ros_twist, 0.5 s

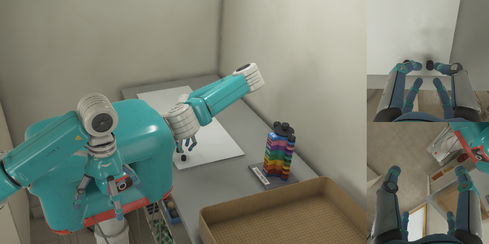R 345 -78 1313, 0 0 -100, 0 100 0, 126, tips 0 -73 123, 72 0 123, 0 72 123, -72 0 123. L -193 409 931, 0 0 -100, 78 62 0, 36, tips 0 25 123, 24 0 123, 0 -25 123, -25 0 123. Base. Camera 1000 -238 1925, -74 40 -54, 47 88 0

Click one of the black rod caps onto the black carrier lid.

right_twist: {linear: {x: 0.001, y: 0.000, z: 0.000}, angular: {x: 0.00, y: 0.00, z: 0.00}}
right_gripper: {position: 0.126}
right_thumb: {thumb_x: 0.000, thumb_y: 0.000, thumb_z: 0.000}
right_index: {index_x: 0.000, index_y: 0.000, index_z: 0.000}
right_middle: {middle_x: 0.000, middle_y: 0.000, middle_z: 0.000}
right_ring: {ring_x: 0.000, ring_y: 0.000, ring_z: 0.000}
left_twist: {linear: {x: 0.007, y: -0.012, z: -0.038}, angular: {x: 0.00, y: 0.00, z: 0.00}}
left_gripper: {position: 0.036}
left_thumb: {thumb_x: 0.000, thumb_y: 0.000, thumb_z: 0.000}
left_index: {index_x: 0.000, index_y: 0.000, index_z: 0.000}
left_middle: {middle_x: 0.000, middle_y: 0.000, middle_z: 0.000}
left_ring: {ring_x: 0.000, ring_y: 0.000, ring_z: 0.000}
cmd_vel: {linear: {x: -0.001, y: 0.000}, angular: {z: 0.000}}
